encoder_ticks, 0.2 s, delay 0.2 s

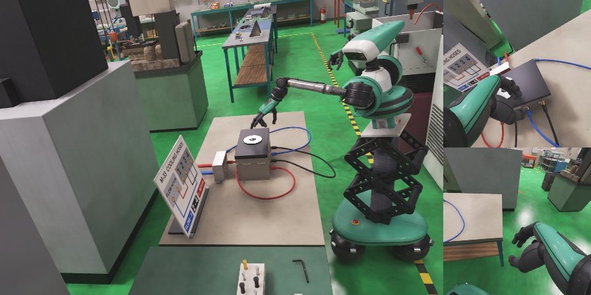R joints 23 66 35 134 99 -95 51, 366 -253 259, -2 49 -87, 100 4 0, 26, tips 15 26 124, 24 67 125, 6 67 125, -10 40 66, -21 39 60. L joints 54 120 -34 111 98 -69 45, 400 518 204, -4 -14 -99, -78 -61 12, 28, tips 15 -25 125, 24 -68 125, 7 -68 126, -17 -137 104, -38 -121 88. Torso joints 194. Base. Camera -416 1827 880, 59 -67 -45, -79 -60 -14
2313,2801,2450,3574,3180,965,2629,26,15,26,124,24,67,125,6,67,125,-10,40,66,-21,39,60,2664,3416,1664,3312,3159,1264,2561,28,15,-25,125,24,-68,125,7,-68,126,-17,-137,104,-38,-121,88,194,0,0,2048

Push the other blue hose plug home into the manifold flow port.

2313,2801,2450,3574,3180,965,2629,26,16,26,124,25,67,125,6,67,125,-10,40,66,-21,39,60,2720,3379,1629,3282,3201,1304,2334,28,15,-26,125,24,-69,125,7,-67,126,-18,-144,97,-38,-123,84,194,0,0,2048
